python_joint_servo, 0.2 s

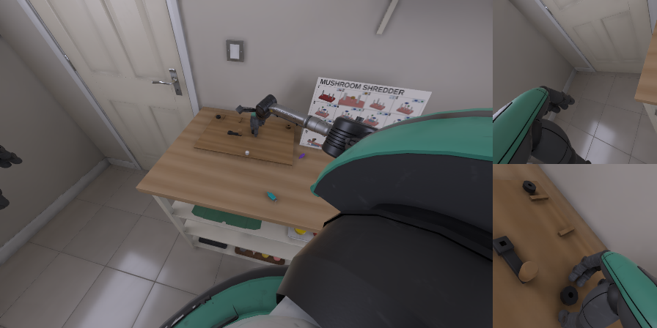R joints 50 53 -49 59 -135 50 -142, 598 -507 24, 0 1 -100, 87 -49 0, 44, tips 15 17 125, 24 76 125, 6 76 125, -10 40 66, -22 39 60. L joints 53 41 -30 118 45 -104 42, 486 189 279, 0 0 -100, -100 0 0, 96, tips 15 12 123, 21 -106 124, 4 -106 125, -13 -107 122, -28 -104 102. Torso joints 351. Base. Head -37 46. Camera 78 -48 527, 53 -42 -74, -60 -80 2
right.servo_j([0.869, 0.921, -0.863, 1.034, -2.349, 0.879, -2.472])
right.gripper.move(0.044)
right.move_thumb(0.015, 0.017, 0.125)
right.move_index(0.024, 0.076, 0.125)
right.move_middle(0.006, 0.076, 0.125)
right.move_ring(-0.010, 0.040, 0.066)
right.move_little(-0.022, 0.039, 0.060)
left.servo_j([0.933, 0.722, -0.525, 2.060, 0.778, -1.823, 0.726])
left.gripper.move(0.096)
left.move_thumb(0.015, 0.012, 0.123)
left.move_index(0.021, -0.106, 0.124)
left.move_middle(0.004, -0.106, 0.125)
left.move_ring(-0.013, -0.107, 0.122)
left.move_little(-0.028, -0.104, 0.102)
torso.move(0.351)
base.move(0.000, 0.000, 0.000)
head.move(-0.647, 0.802)

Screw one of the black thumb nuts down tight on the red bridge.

right.servo_j([0.871, 0.920, -0.865, 1.031, -2.347, 0.881, -2.475])
right.move_little(-0.021, 0.039, 0.060)
left.servo_j([0.934, 0.721, -0.527, 2.058, 0.777, -1.824, 0.726])
base.move(0.000, 0.000, 0.001)
head.move(-0.649, 0.800)
